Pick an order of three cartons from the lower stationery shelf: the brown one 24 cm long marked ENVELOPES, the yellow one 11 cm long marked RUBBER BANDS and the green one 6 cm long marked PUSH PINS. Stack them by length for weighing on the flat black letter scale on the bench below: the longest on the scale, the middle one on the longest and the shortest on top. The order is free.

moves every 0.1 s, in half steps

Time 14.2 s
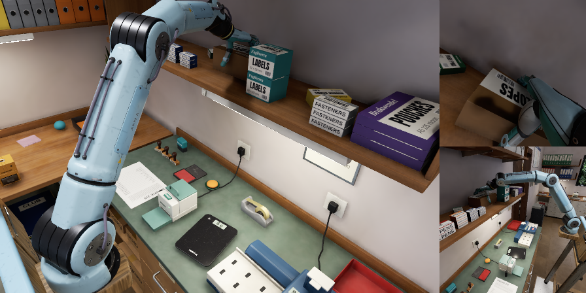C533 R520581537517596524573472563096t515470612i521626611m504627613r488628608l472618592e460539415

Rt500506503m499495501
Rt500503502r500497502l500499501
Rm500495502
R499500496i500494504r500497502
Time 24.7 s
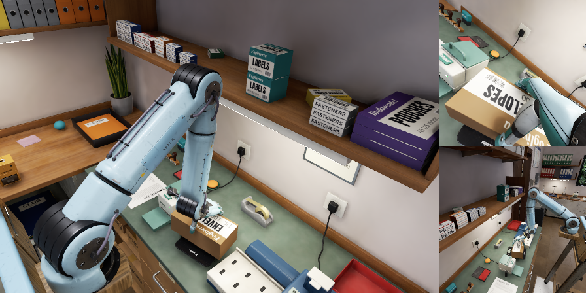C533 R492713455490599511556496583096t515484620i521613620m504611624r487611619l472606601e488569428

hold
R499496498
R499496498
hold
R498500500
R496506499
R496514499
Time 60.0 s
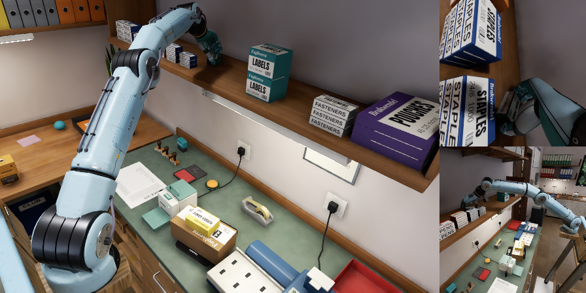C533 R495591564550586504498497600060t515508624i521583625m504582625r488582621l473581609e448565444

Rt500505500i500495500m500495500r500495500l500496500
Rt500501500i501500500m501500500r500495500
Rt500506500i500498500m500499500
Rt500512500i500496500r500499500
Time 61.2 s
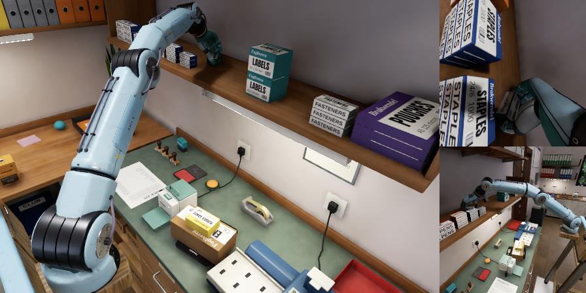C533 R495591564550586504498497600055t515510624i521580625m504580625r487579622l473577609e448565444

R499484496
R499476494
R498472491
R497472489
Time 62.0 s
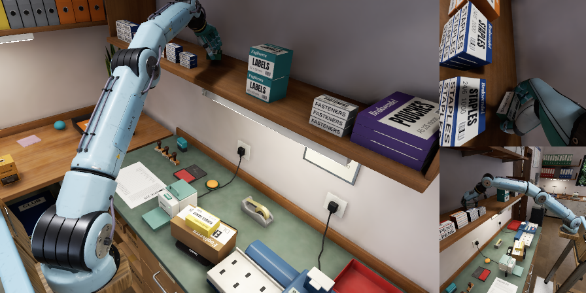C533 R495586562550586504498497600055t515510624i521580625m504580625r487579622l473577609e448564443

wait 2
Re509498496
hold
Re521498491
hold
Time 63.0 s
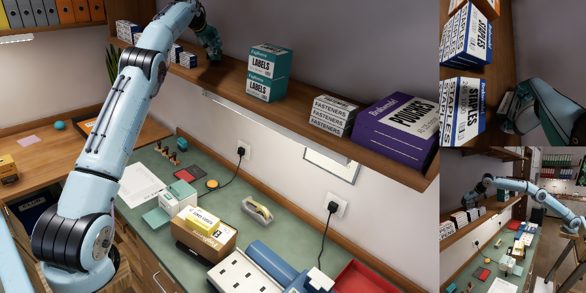C533 R495586562550586504498497600055t515510624i521580625m504580625r487579622l473577609e453564442

R499496494
R501494486500504500500e518486486
R502490476500508500500e507470473
R504486460500512500500e504450460
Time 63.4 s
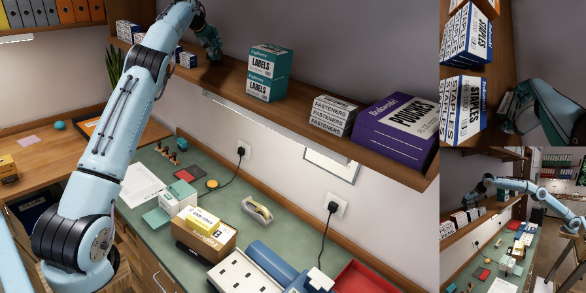C533 R495585561550587503500497600055t515510624i521580625m504580625r487579622l473577609e456562440

R504482443500516500500e494434447
R502478426500520500500
R499474411500524500500
R488466396500528500500
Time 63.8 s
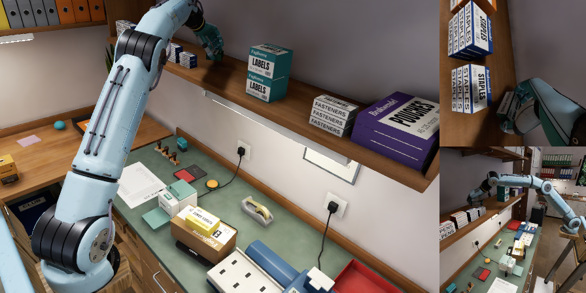C533 R496582550550586498510497599055t515510624i521580625m504580625r487579622l473577609e454550430

R474462387500530500500
R454460386500530500500
R432464391498528500500
R408472405498526501500
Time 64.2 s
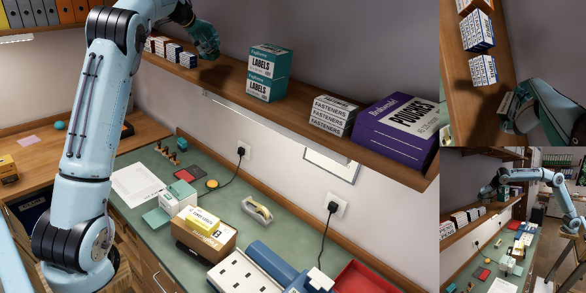C533 R489577531549586490527496596055t515510625i521580625m504580625r487579622l473577609e446536415

R390482419498524501500
R380502435498522501500
R378522445498518501500t499514499m501496500r501497499
R384548451498516501500
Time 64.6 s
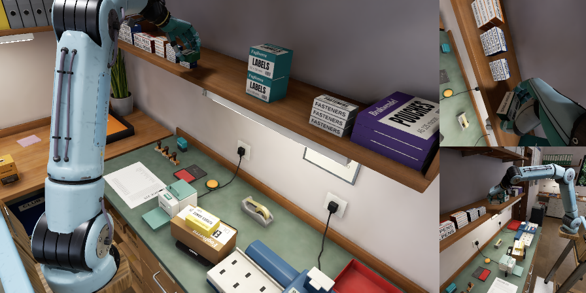C533 R471576519547587483539497592055t515510625i521580625m504580625r488578622l473577609e436529406

R399570450498514501500
R427594445497512503500
R456608438497510503500
R484616432498510501500
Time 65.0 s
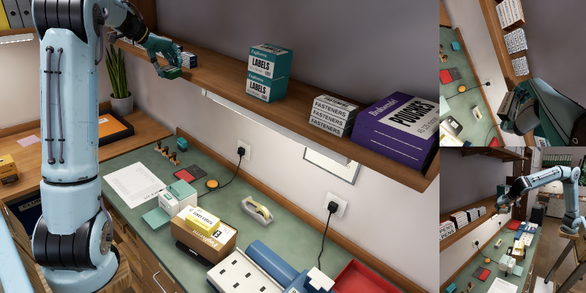C533 R457591510544587478546499589055t515510624i521580625m505580626r488577621l473577609e431527401

R501616430498508501500
R515618430498506501500
R524618430500504502500
R530616429500504502500
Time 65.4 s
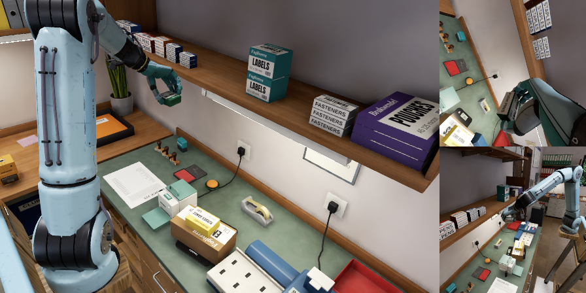C533 R458611499543587476549500587055t515510624i521580625m505580626r488577621l473577609e430526398

R534614428
R538614429
R542614430500502502500
R544612430t501514499i499492500m500495499r500499500
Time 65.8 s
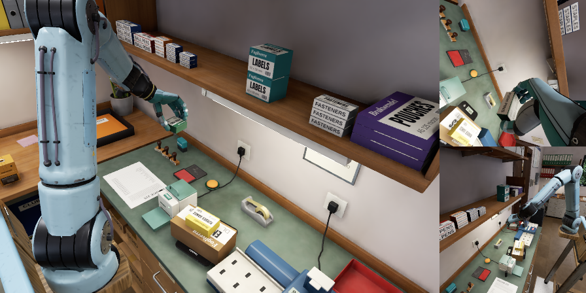C533 R464630487542587475550501587055t515510624i521580625m505580626r488577621l473577609e431526398

R546612431
R547612433e514518536
R547614433e515524547
R549614434500500498500e517530556
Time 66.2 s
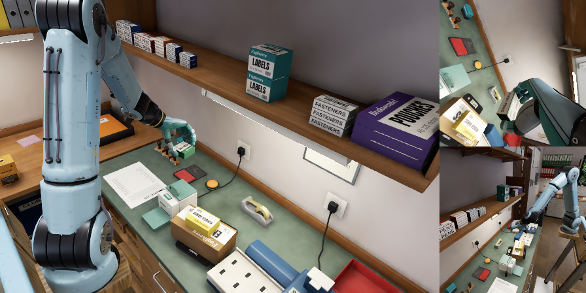C533 R473649476541587475551501586055t515510625i521580626m504580626r488577621l473577609e433528404

R549614436
R548614438501500496500
R548614440
R545610443503502497500
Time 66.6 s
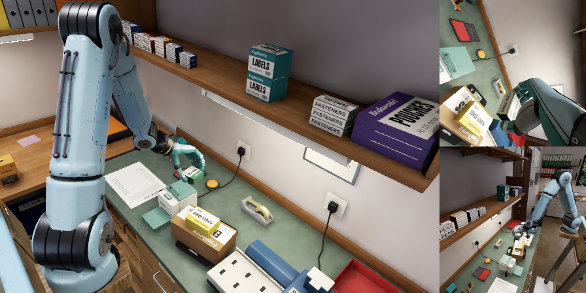C533 R481669466543587475551500586055t515510625i521580626m504580626r488577621l473577609e437536416

R542604448503502497500
R533594457503502497500
R527586465503502497500
R521574474
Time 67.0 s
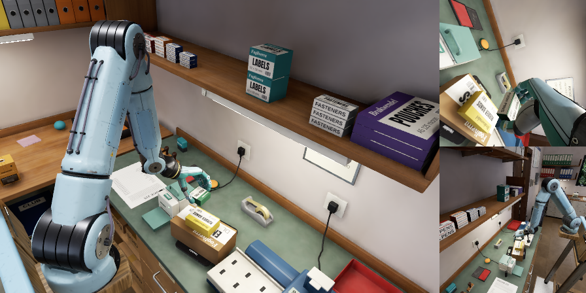C533 R488686458544586475552498586055t515510625i521580626m504580626r488577621l473577609e445547429

R515564479e529558550
R510548486
R504536491
R503520497
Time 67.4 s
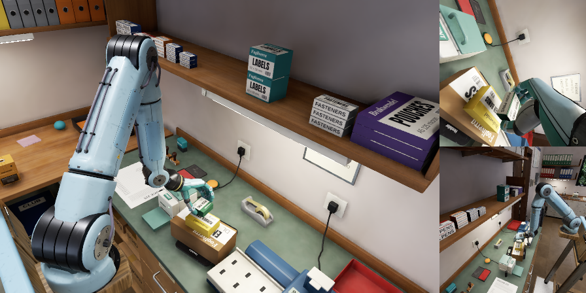C533 R490695456545586476552497585055t515510625i521580626m504580626r488577621l473577609e449555436

R500510498t502514499
hold
hold
hold
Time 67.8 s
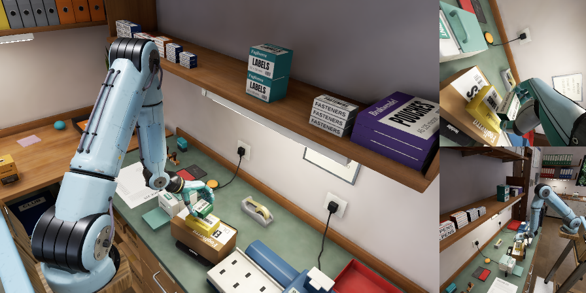C533 R490697456545586476552497585055t516510625i521580626m504580626r488577621l473577609e450557437

hold
hold
R500500500
hold
hold
Rt499514499
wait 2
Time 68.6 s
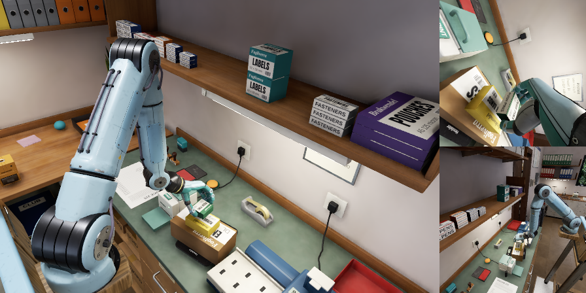C533 R490697456545586476552497585055t516510625i521580626m504580626r488577621l473577609e450557437

R499504498
R499512498
R497520497500498498500
R497526497499498498500
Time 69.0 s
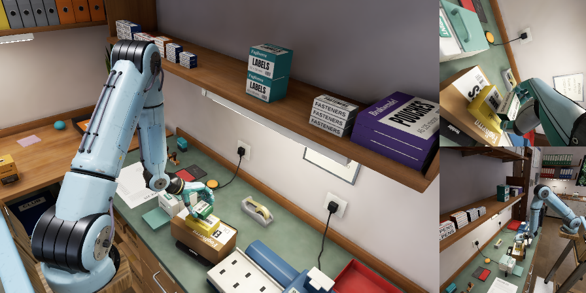C533 R490699456545586476552497585055t516510625i521580626m504580626r488577621l473577609e450559439

R497528497
R499526498
R500522500
R498518500
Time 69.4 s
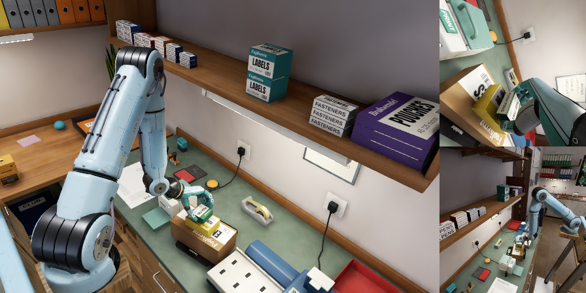C533 R490703456546585475551497586055t516510625i521580626m504580626r488577621l473577609e451563442

R498514500
R499510498
hold
hold
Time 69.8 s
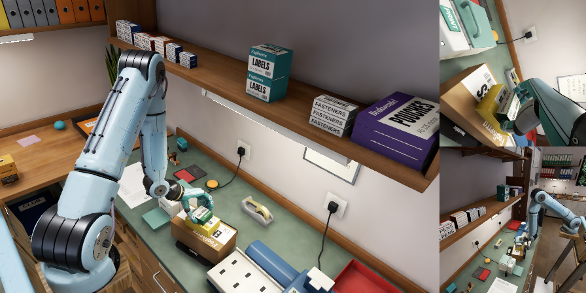C533 R490705456546585476551497586055t515510625i521580626m504580626r488577621l473577609e452565443

hold
Rt500507499i500496499m500498499r500500501
Rt501500500i501500500m500499500r500499500
Rt500499500i500501500m500501500r500501500l500501500
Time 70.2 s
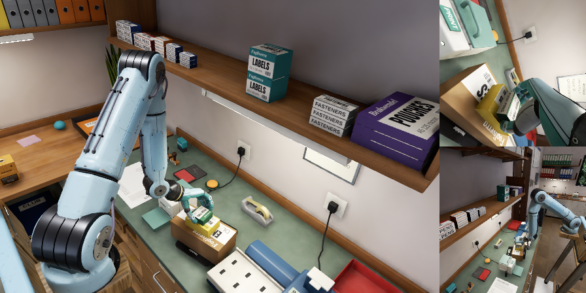C533 R490705456546585476551497586056t515509624i521581626m504580626r488578621l473577609e452566443

hold
Rt500499500i499501500m500501500r500502500l500502500
Ri500501500m500502500r500502500l500502500
Rt500496500i500506500m500505500r500506500l500505500
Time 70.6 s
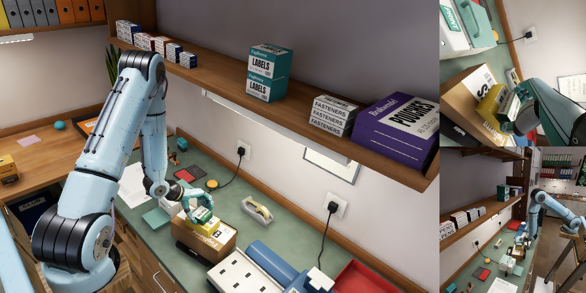C533 R490706456546585476551497586059t515508624i520582626m504582626r488580621l473578609e452566443

Rt500493500i500508500m500509500r500511500l500512499
Rt500491500i500510500m500511500r500515500l500516498
Rt500493500i500508500m500509500l500513497
Rt500497500r500506500
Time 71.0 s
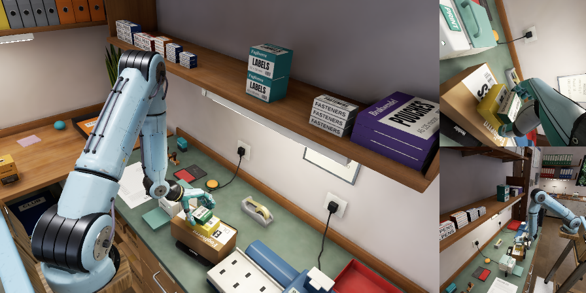C533 R490706456546585475551497586079t515499624i521593626m504593626r488594621l472594607e452566443

hold
R498494500
R498482500e487486493
R497466497
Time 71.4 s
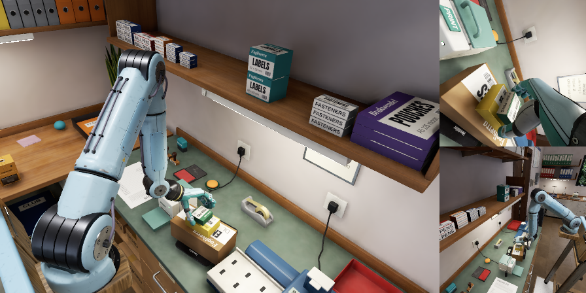C533 R490705456546585475551497586081t515498624i521595626m504595626r488596621l473596606e452565443

R493450496
R485434494
R473420493
R459412490
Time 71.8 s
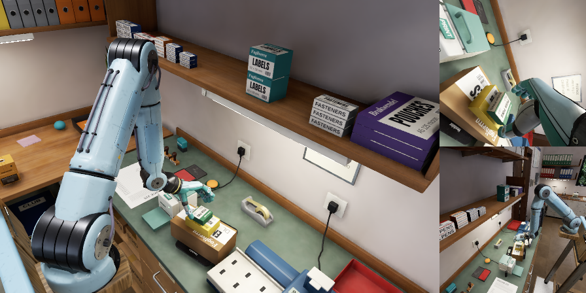C533 R488695455546585476551497586081t515498624i521595626m504595626r488596621l473596606e448555437

R446412487e441420432
R438418485
R434430484
R440444485
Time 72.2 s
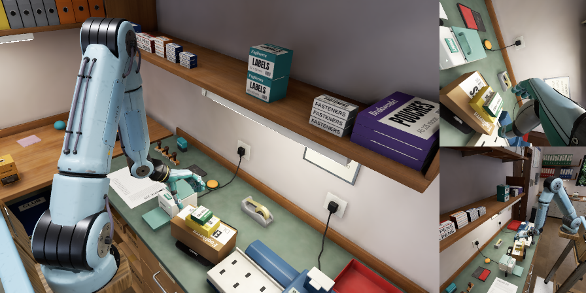C533 R478681453546585476551497586081t515498624i521595626m504595626r488596621l473596606e438543425

R450458488
R466472489
hold
hold
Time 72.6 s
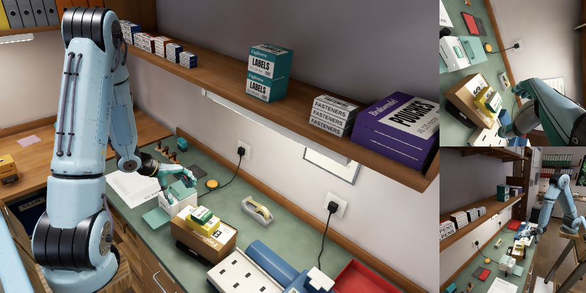C533 R471676451546585476551497586081t515498624i521595626m504595626r488596621l473596606e434538419

hold
R498498500
hold
hold
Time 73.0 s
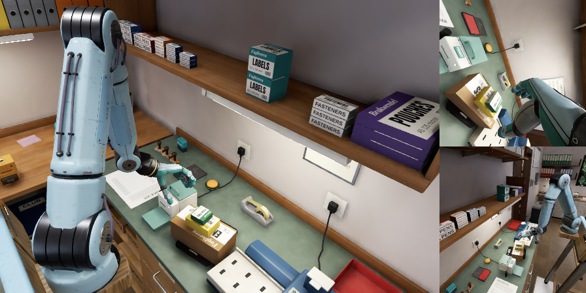C533 R471676451546585475551497586081t515498624i521595626m504595626r488596621l473596606e434538419

hold
hold
hold
hold
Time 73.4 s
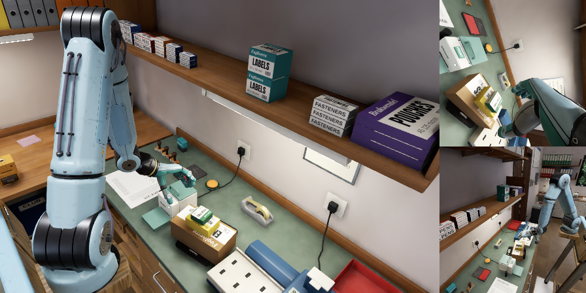C533 R471676451546585475551497586081t515498624i521595626m504595626r488596621l473596606e434538419

done
